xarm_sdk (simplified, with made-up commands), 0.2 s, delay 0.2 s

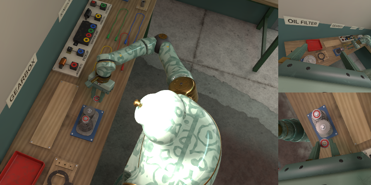R 403 -191 129, 3 29 -96, 100 -8 0, 31. L 295 353 373, 73 -49 -48, -43 -87 23, 110. Base. Camera 94 458 1378, 10 -52 -85, -91 -40 14
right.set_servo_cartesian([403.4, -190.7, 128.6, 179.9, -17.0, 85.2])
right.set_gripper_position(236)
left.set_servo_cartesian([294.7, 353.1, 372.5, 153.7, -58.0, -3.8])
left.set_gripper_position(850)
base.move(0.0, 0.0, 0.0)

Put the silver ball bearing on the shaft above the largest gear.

right.set_servo_cartesian([412.2, -136.3, 122.0, 179.7, -16.8, 98.4])
right.set_gripper_position(159)
left.set_servo_cartesian([294.8, 353.5, 372.4, 153.7, -58.0, -3.8])
base.move(-0.1, -0.2, 0.0)
